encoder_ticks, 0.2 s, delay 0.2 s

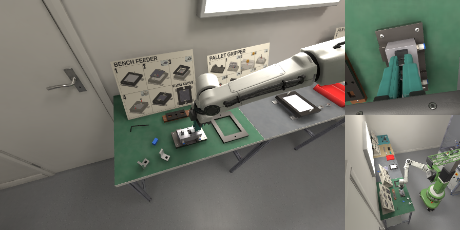R joints 53 97 -122 118 80 -58 -20, 786 -64 78, 0 1 -100, -100 8 0, 9. Torso joints 517. Base. Head -22 50. Camera 513 167 574, 59 -23 -77, -37 -93 0
2647,3147,655,3386,2962,1388,1825,9,517,0,0,2048,1802,2622

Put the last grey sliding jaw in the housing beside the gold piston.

2645,3139,649,3381,2954,1389,1826,23,517,0,0,2048,1801,2621
